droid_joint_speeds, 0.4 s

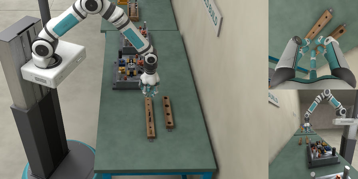R joints -22 41 101 0 38 12, 566 206 1007, 0 1 -100, 98 17 1, 28, tips 0 -22 147, 21 -7 147, 13 18 147, -13 18 147, -21 -7 147. Torso joints 846. Base. Camera 1019 -1078 2164, -30 71 -64, 92 40 1

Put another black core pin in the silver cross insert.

[0.18, 0.32, -0.15, 0.02, -0.17, -0.20, 0.82, 0.000, 0.000, 0.000, 0.000, 0.000, 0.000, 0.000, 0.000, 0.000, 0.000, 0.000, 0.000, 0.000, 0.000, 0.000, 0.000, 0.000, 0.000, 0.000]
